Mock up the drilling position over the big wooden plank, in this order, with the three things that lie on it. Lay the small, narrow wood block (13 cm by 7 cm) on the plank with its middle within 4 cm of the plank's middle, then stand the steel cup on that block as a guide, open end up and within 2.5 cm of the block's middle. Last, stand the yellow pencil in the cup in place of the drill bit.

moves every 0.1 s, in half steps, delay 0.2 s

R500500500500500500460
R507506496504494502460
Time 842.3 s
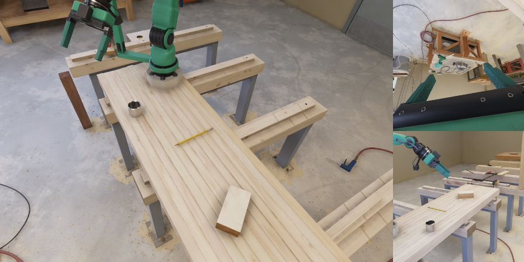C548 R419593410466570437591509460110

R520518489509486505460
R542538478519468510460
R566558466528450515460
R588574459535434520460
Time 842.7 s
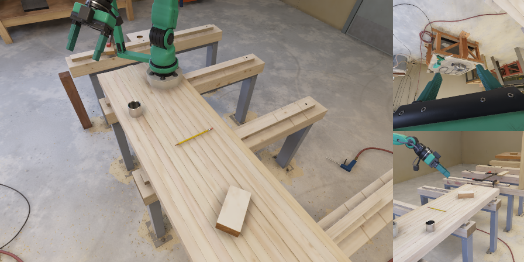C548 R421595409468571438593512465070

R602584457539426522500
R610588461539420525500
R614590465538416523500
R618590470536414525500
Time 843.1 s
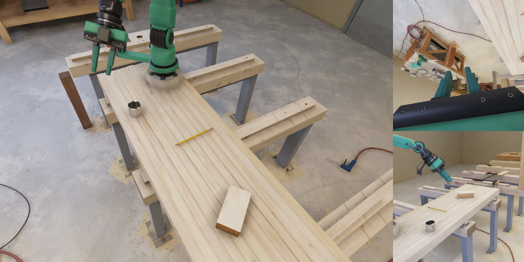C548 R434607403481580444596526505030

R620588476535414523500
R620588482533412522500
R621586486531412521500
R621586493529412520500
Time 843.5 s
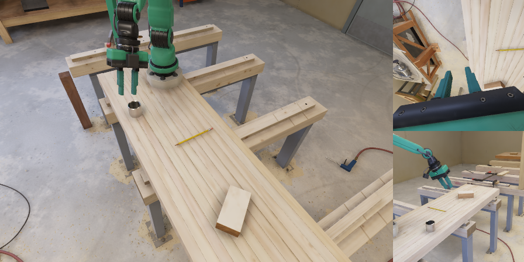C548 R453622398494589456577533555030

R622586500529410520500
R622586506528410518500
R623586510527410517500
R621586517527410517500
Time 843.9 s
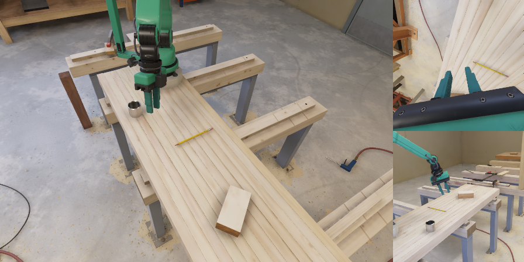C548 R472637397501596471535526590030

R619584521526408515500
R613582526527410514500
R607582529526414512500
R583576525520432509500
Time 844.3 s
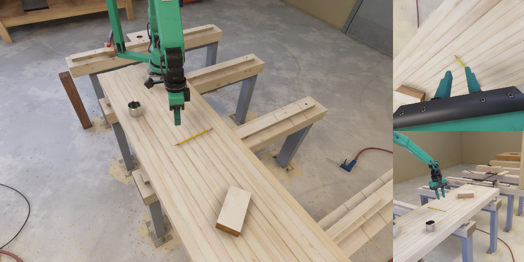C548 R491651399503599488482512598030

R552566516512458505500
R525546508504480502500
hold
hold
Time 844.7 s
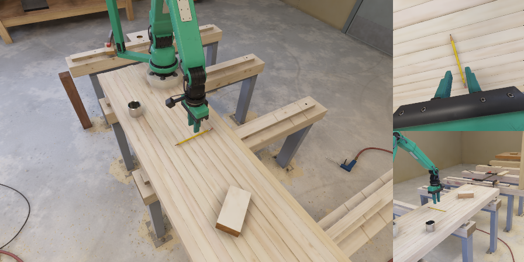C548 R504663403500600500448500585030

hold
hold
R500510500
R498522501
R500540503
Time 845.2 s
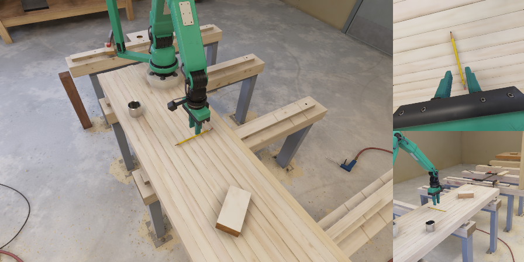C548 R505665403500600500446500584030

R500550503
R501548502
R501540502
R501526502
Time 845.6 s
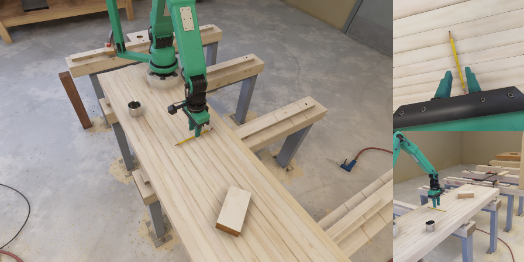C548 R505671404500600500447500584030

R500516500500500500470
hold
hold
R500502500
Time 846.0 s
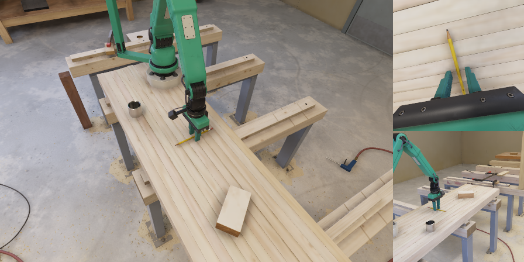C548 R505676404500600500447500584030

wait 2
R500498500
R500486500500498500500
R501472502500494500500
R508456506500474500500
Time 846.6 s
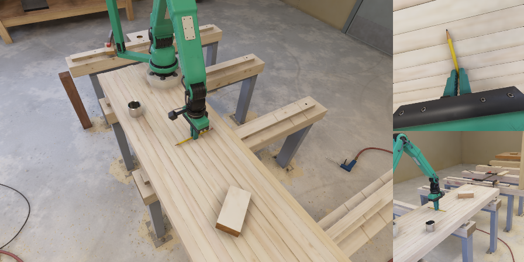C548 R505677404500600500447500584006

R516452513500452500500
R522462518500430500500
R527480520500418500500
R528494524500412500500
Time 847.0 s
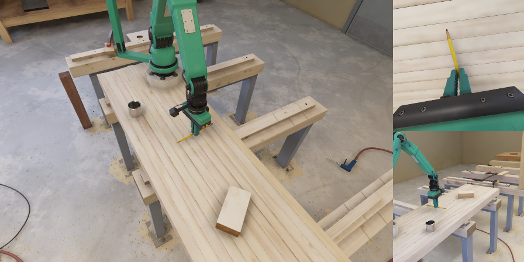C548 R506671405500600500436500577006

R528500524500410500500
R528500524500410500500
R528500524500410500500
R528502524500410500500
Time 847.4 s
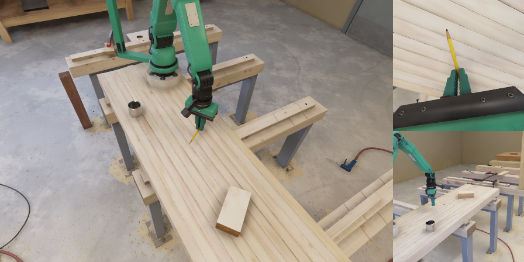C548 R511668408500600500407500538006

R526502525500410500500
R525502524500412500500
R522502523500420500500
R517512517500440500500
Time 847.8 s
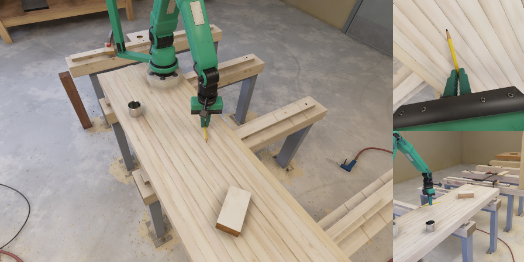C548 R515668412500600500401500486006

R509520511500462500500
R504520505
hold
R501504502500498500500
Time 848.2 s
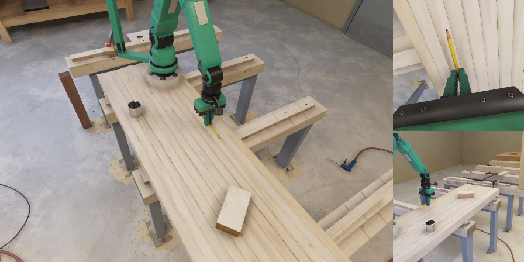C548 R518670416500600500413500450006

hold
R500500500
hold
R500504500
R500512500
R500520500
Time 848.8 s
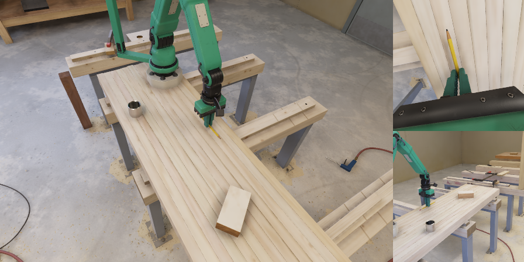C548 R518672416500600500415500447006

R500524500
R500522500
R500518500
R500512500500500500520
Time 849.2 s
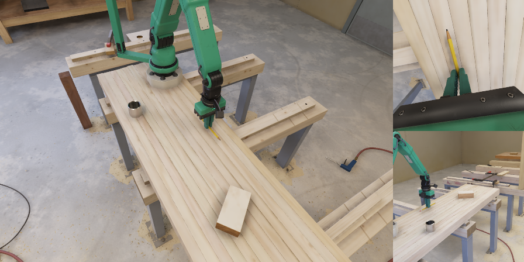C548 R518674416500600500415500447006

R500506500
hold
hold
R500492500
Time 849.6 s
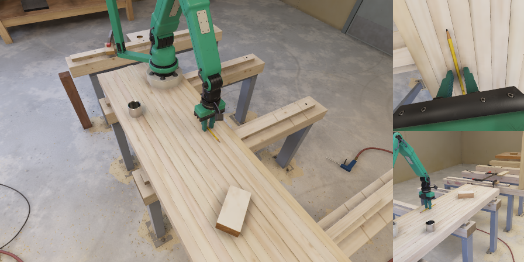C548 R518677416500600500415500447026

R500476497
R506458482499504498500
R516444456496510498500
R527444426493516495500
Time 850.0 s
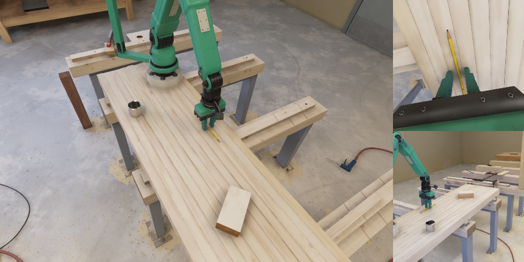C548 R518674416500600500415500447026

R537454400491522495500
R540468382489526493540
R540474373488530492540
R538478370488530492540
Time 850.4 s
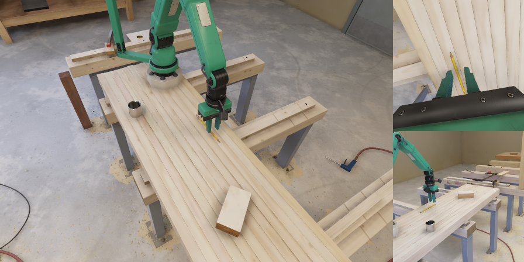C548 R523666403502600496410500456026

R535478367488530492540
R533478367490528490540
R530478366490528490534
R527478366488528489500
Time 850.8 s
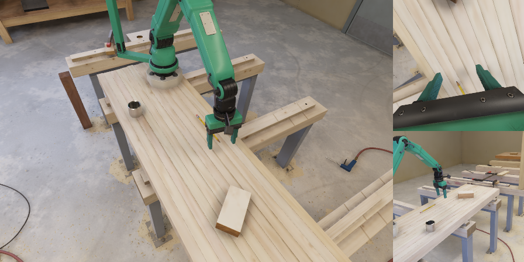C548 R529662381506599489404503472087

R524478366488528489500
R523478367488528489500
R518478368488528489500
R515482376490526490500
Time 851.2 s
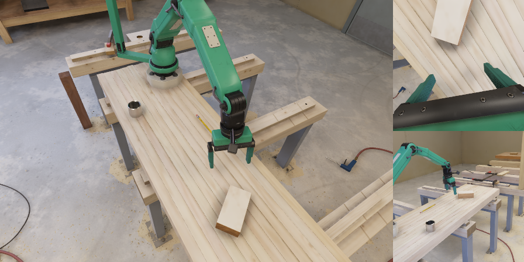C548 R534658359509598482401506488110

R510488390490522490500
R508496403491520492500
R504508424492514494500
R502524449496510495500
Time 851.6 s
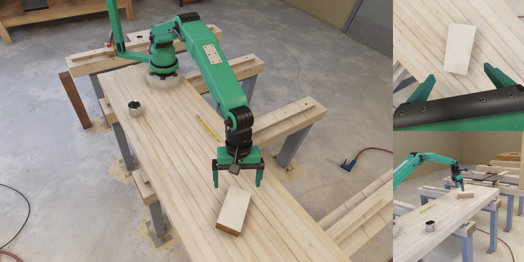C548 R537655338511596475401512502110

R500526474
R498518488
R499508496
hold
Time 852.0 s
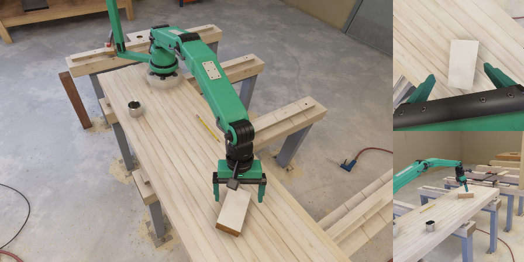C548 R537659330511596473401514507110

hold
R500502500
R499514496
R498530494500500500500
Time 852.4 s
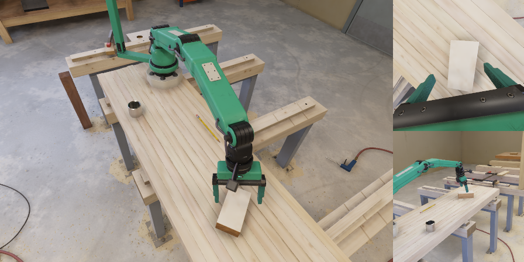C548 R537659330511595472401514507110

R494552489
R493566488500502500500
R493562488
R494550489
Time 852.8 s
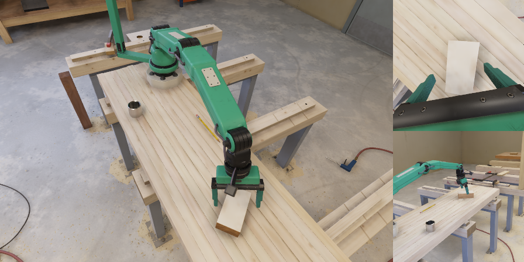C548 R536665329511595472401514508110

R496530493
hold
hold
R500500500500500500460
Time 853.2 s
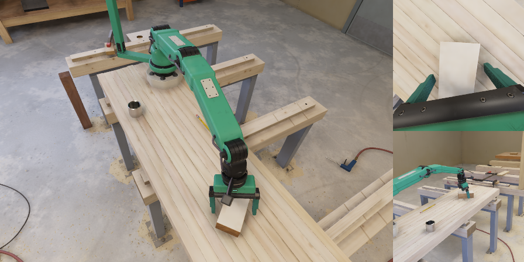C548 R535673327511595472401514508110

R500500500500500500460
R500500500500500500460
R500500500500500500460
R500500500500500500460
R501502502500500500490
